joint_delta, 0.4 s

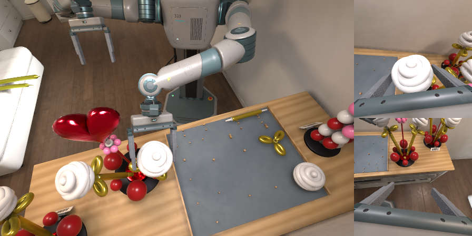R joints 124 78 -87 132 -81 91 -134, 474 -378 396, 49 9 -87, 18 -98 0, 128. L joints 104 1 -102 63 63 -71 102, 875 -35 321, 72 9 -69, 41 -85 31, 128. Torso joints 681. Base. Camera 1026 101 882, -51 -13 -85, -15 99 -6

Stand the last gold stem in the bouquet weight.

R500500500500500500500501 L513510505530506485510500 B500500500
